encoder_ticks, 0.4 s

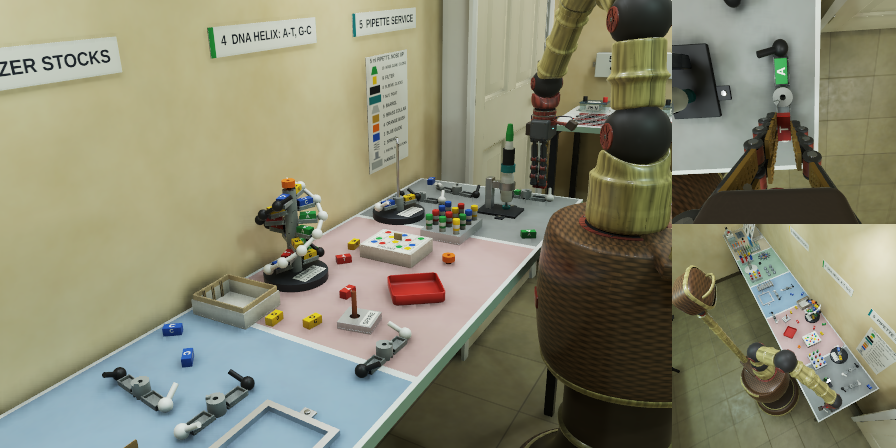R joints 76 10 41 90 0 39 -54, 163 -520 70, 0 0 -100, -37 -93 0, 17. Torso joints 164. Base. Camera 322 1284 603, 24 -91 -35, -97 -23 -5
2911,2165,2512,3070,2050,2490,1433,17,164,0,0,2048

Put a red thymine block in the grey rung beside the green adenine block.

2908,2195,2524,3057,2040,2466,1436,12,164,0,0,2048
